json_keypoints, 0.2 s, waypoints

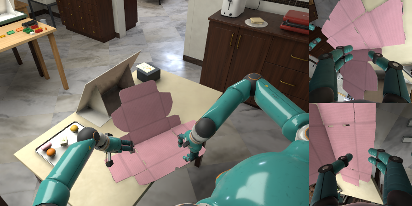R 419 -29 91, 37 2 -93, -93 -1 -37, 37, tips 0 -28 145, 12 27 147, -12 27 147. L 529 199 122, 15 -58 -80, 57 72 -41, 36, tips 0 27 145, 12 -26 147, -12 -26 146. Base. Camera -60 413 897, 65 -40 -64, -51 -86 1
{"right": {"points": [374.1, -31.3, 202.3, 445.6, -28.5, 101.8, 392.6, -29.1, 80.4], "thumb": [0.0, -27.7, 145.3], "index": [11.5, 26.6, 146.6], "middle": [-11.5, 26.6, 146.8]}, "left": {"points": [510.3, 268.1, 218.6, 544.7, 218.9, 111.0, 512.7, 178.6, 133.9], "thumb": [0.0, 27.3, 145.1], "index": [11.5, -26.1, 146.5], "middle": [-11.5, -26.2, 146.2]}, "base": [0.0, 0.0, 0.000]}

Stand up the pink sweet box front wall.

{"right": {"points": [374.1, -31.3, 202.3, 445.7, -28.6, 101.8, 392.5, -29.1, 80.3], "thumb": [0.0, -27.5, 145.3], "index": [11.5, 26.7, 146.6], "middle": [-11.5, 26.7, 146.8]}, "left": {"points": [523.1, 279.1, 204.5, 567.1, 225.6, 101.0, 521.6, 182.9, 125.4], "thumb": [0.0, 32.6, 145.1], "index": [11.5, -31.5, 146.5], "middle": [-11.5, -31.6, 146.2]}, "base": [0.1, -0.2, 0.000]}
